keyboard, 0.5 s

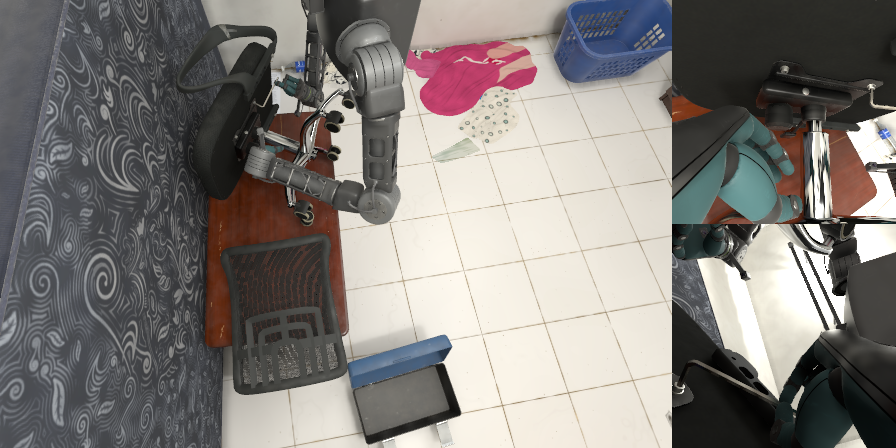R -206 1113 931, -83 -55 6, 42 -69 -60, 0, tips 18 38 107, 19 51 108, 7 45 63, -10 43 56. L -191 1143 676, 53 62 58, 82 -55 -17, 22, tips 15 -28 124, 21 -66 126, 4 -66 125, -12 -66 122. Base. Camera 1839, 1 94 34, 100 -1 0

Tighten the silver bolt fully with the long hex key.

R> d5 r12 s11 i9 e1 l3 L> x1
